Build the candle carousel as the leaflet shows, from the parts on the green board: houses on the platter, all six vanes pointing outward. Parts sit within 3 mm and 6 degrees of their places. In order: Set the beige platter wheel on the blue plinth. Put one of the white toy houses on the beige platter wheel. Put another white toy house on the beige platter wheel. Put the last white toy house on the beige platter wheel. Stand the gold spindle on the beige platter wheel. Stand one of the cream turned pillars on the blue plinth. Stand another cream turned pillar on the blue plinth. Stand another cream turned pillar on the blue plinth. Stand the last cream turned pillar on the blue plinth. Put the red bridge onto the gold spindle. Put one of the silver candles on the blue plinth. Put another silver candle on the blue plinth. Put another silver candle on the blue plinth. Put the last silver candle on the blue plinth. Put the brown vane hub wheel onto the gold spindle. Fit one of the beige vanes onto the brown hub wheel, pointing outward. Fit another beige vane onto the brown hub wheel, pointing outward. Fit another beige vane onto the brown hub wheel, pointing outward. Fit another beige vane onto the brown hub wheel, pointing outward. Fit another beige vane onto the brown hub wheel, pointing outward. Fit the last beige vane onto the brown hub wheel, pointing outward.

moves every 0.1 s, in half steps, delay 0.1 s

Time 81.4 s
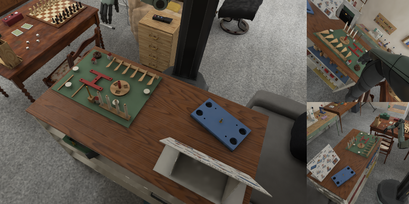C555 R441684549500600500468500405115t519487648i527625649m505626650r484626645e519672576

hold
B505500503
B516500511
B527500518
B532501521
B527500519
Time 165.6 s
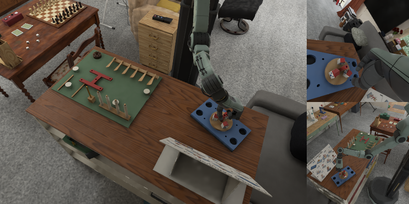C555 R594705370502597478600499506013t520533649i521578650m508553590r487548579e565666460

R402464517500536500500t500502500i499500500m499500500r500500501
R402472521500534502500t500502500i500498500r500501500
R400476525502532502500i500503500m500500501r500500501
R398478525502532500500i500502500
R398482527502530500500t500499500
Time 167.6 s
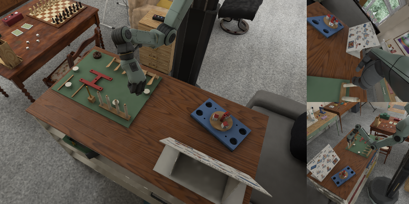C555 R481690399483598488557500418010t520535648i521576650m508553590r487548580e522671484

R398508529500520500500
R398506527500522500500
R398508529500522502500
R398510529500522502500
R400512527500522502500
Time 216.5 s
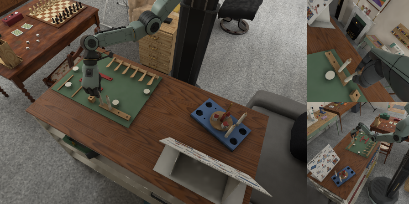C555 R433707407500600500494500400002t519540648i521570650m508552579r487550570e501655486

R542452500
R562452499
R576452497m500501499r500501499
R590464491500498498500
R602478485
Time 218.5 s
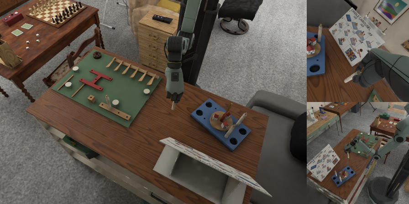C555 R537697391500600500498500400003t520540648i521570650m508554576r486551567e554685490

R606506481500496498500
R604506481500496498500
R602508481
R592508483500496500500
R580508487
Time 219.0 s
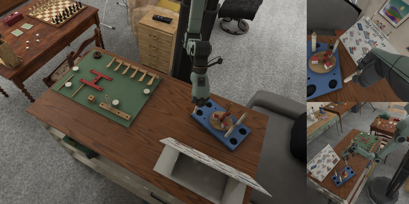C555 R565699386500600501501501400003t521540649i521571650m508554576r486551567e565686489

R560510491
R542514492
R524518496
R508518500
R500512502t500508498
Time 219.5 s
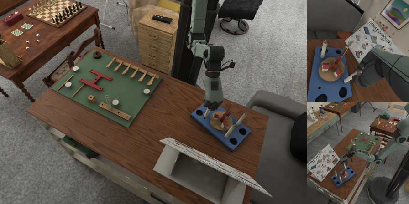C555 R578702384499600501502501400003t521540649i521571650m508554576r486551567e570686489

hold
hold
R500502500496500500500
R500506500494500500500
hold
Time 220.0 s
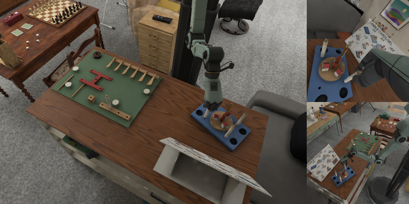C555 R578704384500600499502499400003t520540648i521571650m508554576r486551567e570687491

hold
hold
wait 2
R500502502
hold
R500502500
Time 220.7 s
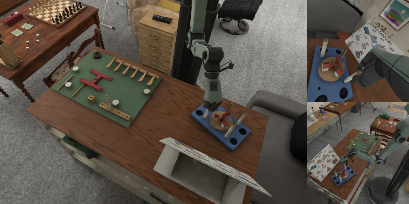C555 R578704384500600498502498400003t520540648i521571650m508554576r486551567e570687492

R500502500
R500506500
R500510500
R500512500
R500512500498500500500
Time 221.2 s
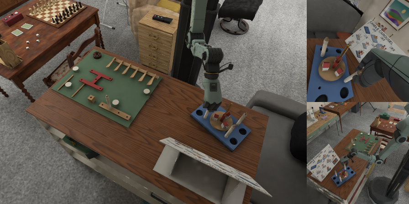C555 R578706384500600498502498400003t520540648i521571650m508554576r486551567e570687493

R500510500
R500508500
hold
hold
Rt501505499i501494498
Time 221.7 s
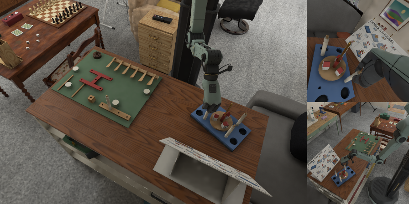C555 R578708384500600497502497400003t520540649i521571650m508554576r486551567e570688494

Rt500502500i500498500
Rt500499500i500501500
hold
Rt500499500i500501500
Rt500499500i500501500
Rt500497500i499503500
Rt500495500i499506500m500499503r500499503
Rm500498505r500497507
Rt500498500m500499509r500498509
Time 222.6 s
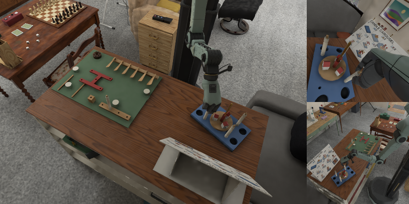C555 R578708384500600497502497400009t519536649i521575651m508554577r487551568e570688494

Rr500498507
Rm500501505r500500505
Rm500500503r500500503
Rm500500503r500500502
hold
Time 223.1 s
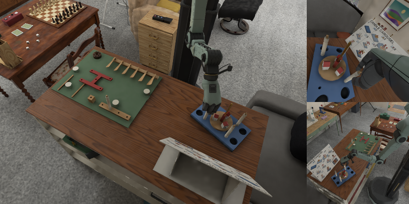C555 R578708384500600497502497400013t519534649i520579651m508552587r487549579e570688494

Rm500500502
hold
R500498500
R500484500
R500466500
R500454500
R496450500
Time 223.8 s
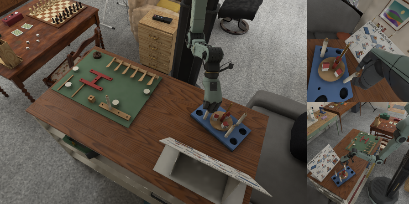C555 R578703384500600497502497400013t519534649i520579651m508552589r487548579e570687493

R474458504t500498500i500502499
R448470505
R422478509
R404480511502502498500
R396482513
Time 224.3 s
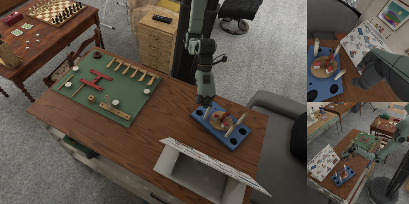C555 R565694386500600497502497400015t519532649i521580650m508552589r487548579e566686489

R394486513502502500500
R394486513
R392486513502504502500
R392488513
R394490513500504500500
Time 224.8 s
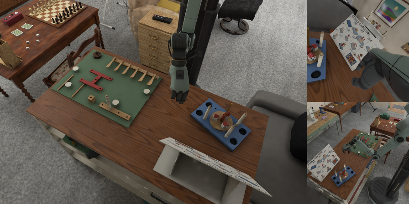C555 R538690389500600498500498400015t519532649i521580650m508552589r487548579e554684487

R394490513500504500500
R394492515502504502500
R394492515
R394494513502502500500
R392494513500504500500
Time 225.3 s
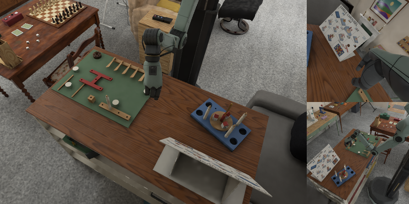C555 R506688393500600499497499400015t519532649i521580650m508552589r487548579e541679485

R392494513
R394498515500502502500
R394500515502502502500
R394502515
R394504515500502502500
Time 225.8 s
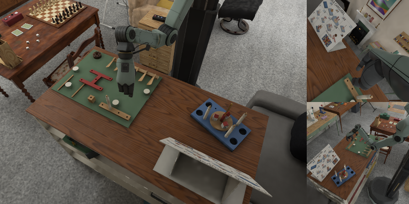C555 R476687396500600500495500400015t519532649i521580650m508552589r487548579e525672483

R396510515
R400516515
R414528515
R432538511
R458538506
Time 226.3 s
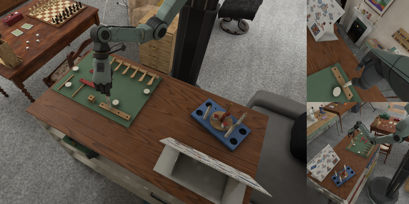C555 R450692400501600501495501400015t519532649i521580650m508552589r487548579e510661483

R484530502
R498516500
hold
hold
hold
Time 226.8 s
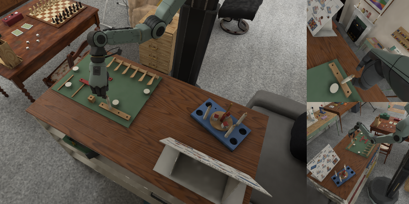C555 R446698401500600500495500400015t519532649i521580650m508552589r487548579e508660484

R500512498
R500522498
R500530500
R500534500
R500536500
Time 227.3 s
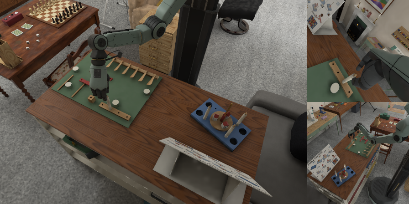C555 R446703401500600500495500400015t519532649i521580650m508552589r487548579e508660484

R500532500
R500524500
R500514500
R500506500
hold
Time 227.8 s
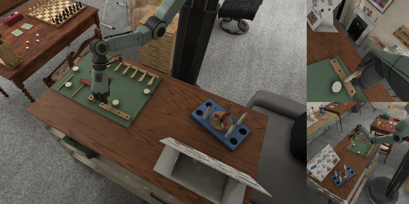C555 R446709400500600500495500400015t519532649i521580650m508552589r487548579e509661484

hold
Rt500503500
Rt500506500i500497501
hold
Rt500505500i500495500
Rt500505500i500493500
Ri501493500
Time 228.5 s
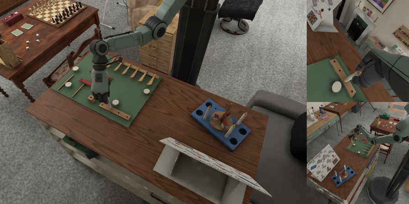C555 R446709400500600500494500400008t519538649i521577651m508552589r487548579e509661484

Rt500505500i501494500
Rt500501499i500497499
Rt501505498i501494498m500500499r500500499
Rt501508497i501491497m500500496r500500496
Ri501492498
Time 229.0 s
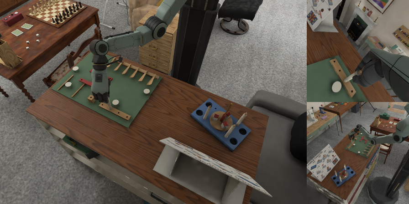C555 R446709400500600500494500400003t519540649i521572650m508552589r487548579e509661484

Rm500500496r500500496
Rm500500496r500500497
Rm500500496r500500497
Rm500500496r500501497
R500498502
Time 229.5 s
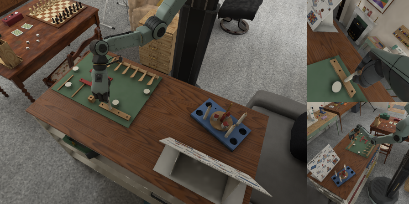C555 R446709400500600500494500400002t519541648i521571650m508553583r487548574e509661484

R502484502m500500496r500501497
R506470500
R530470498m500500497r500501497
R560478497m500501498
R586484495500502498500
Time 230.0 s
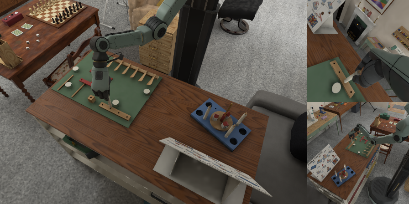C555 R448705400499600500494500400002t519541648i521571651m508553577r487550569e511663485

R600484493r500502499
R608486495
R610486495
R608486495
R608486495
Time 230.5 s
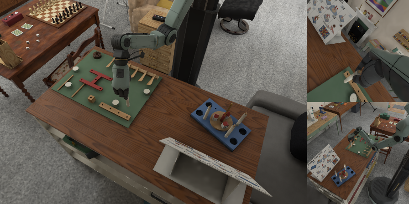C555 R475700399500600499493499400002t519541648i521571651m508554576r487552567e527676488

R610484497502502498500
R610482499
R610486503
R610492505502500500500
R610498505502502500500
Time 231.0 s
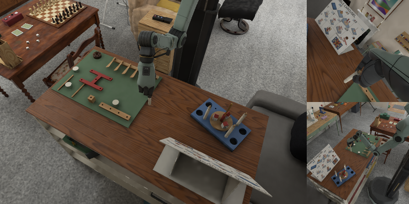C555 R504696399500600500492500400002t519541648i521571651m508554576r487552567e542683492

R610502505
R608504503500502498500
R608504501
R608504499
R608504499502502498500
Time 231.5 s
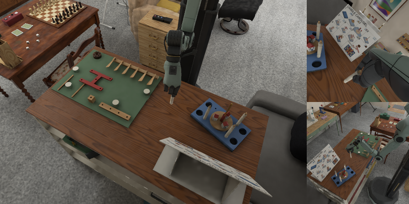C555 R535696401499600500490500401002t519541648i521571651m508554576r487552567e556689497

R608504499
R610506501500502500500
R610506499500502500500
R608506499500502498500
R606508499500502498500
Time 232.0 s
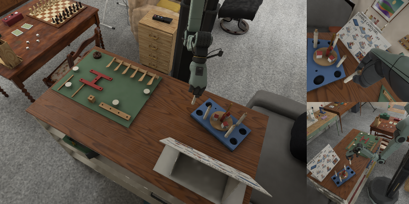C555 R562697401499600500488500401002t519541648i521571651m508554576r487552567e567690500

R602508499500502500500
R592508499
R578508499
R558512499500500498500
R540514500
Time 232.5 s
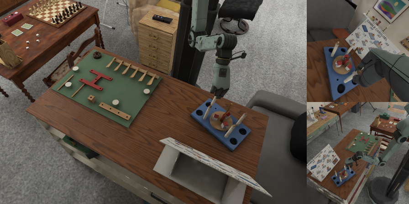C555 R591699401499600500486500401002t519541648i521571651m508554576r487552567e575690500

R520516500
R506516500
R500510500t502508498
R498504500
hold
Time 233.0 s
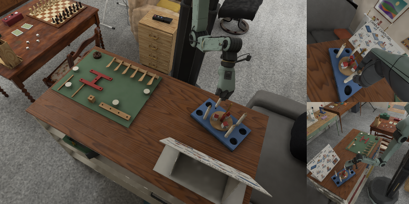C555 R597703401500600501486501401002t519541648i521571651m508554576r487552567e577690502

hold
hold
R500502504494500500500
R500504506490500500500
R500504504492500500500
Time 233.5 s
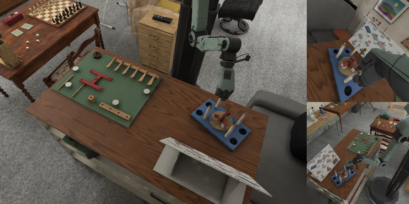C555 R596704401500600498486498401002t520541648i521571651m508554576r487552567e576691503

hold
hold
hold
hold
hold
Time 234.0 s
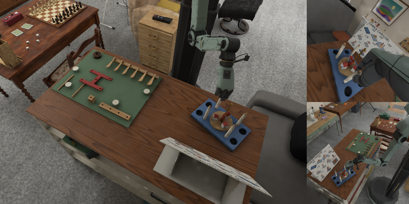C555 R596704401500600495486495401002t520541648i521571651m508554576r487552567e576692506

R500500502
R500502500
R500504500
R500508500
R500510500
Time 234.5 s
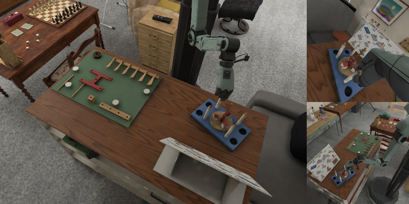C555 R596705401500600495486495401002t520541648i521571651m508554576r487552567e576692506

R500510500
R500510500
R500512500
R500510500
hold
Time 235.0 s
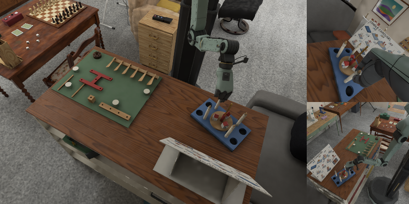C555 R597708401500600495486495401002t520541648i521571651m508554576r487552567e575692507

hold
Rt501505499i501494498
Rt500502500i500498500
Rt500499500i500501500
hold
Rt500499500i500501500
Rt500499500i500501500
Rt500497500i499503500
Rt500494500i499506500m500499503r500498503
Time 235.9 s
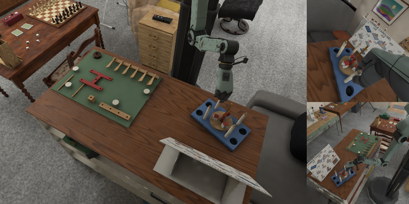C555 R597708401500600495486495401006t519539649i521573651m508554576r487552567e575692508

Rt500495500m500497505r500497507
Rt500498500i500503499m500499509r500497508
Rm500500505r500498508
Rm500500504
Rm499500503r500500503
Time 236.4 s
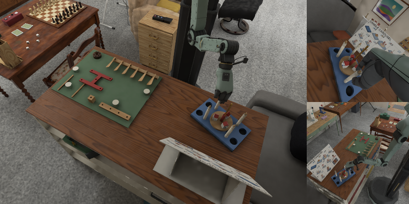C555 R597708401500600495486495401012t519534649i521579650m509552584r487548577e575692508

Rr500500502
Rm500500503
Rm500500503
Rm500501502
R500496500m500501502
R500484500m500501501
R500468500
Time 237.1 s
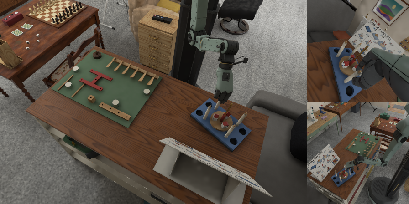C555 R597708401500600495486495401012t519534649i521579650m508552589r487548580e575692507

R500454500
R496450502
R478462510500502500500
R454478518500504500500
R428488527500510500500
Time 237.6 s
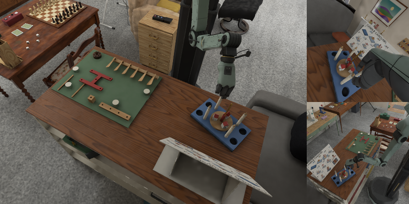C555 R595697402500600495485495401012t519534649i521579650m508553590r487548580e576691503

R410494533502516500500
R402496535502522500500
R408500531502524502500
R444500519500516502500
hold
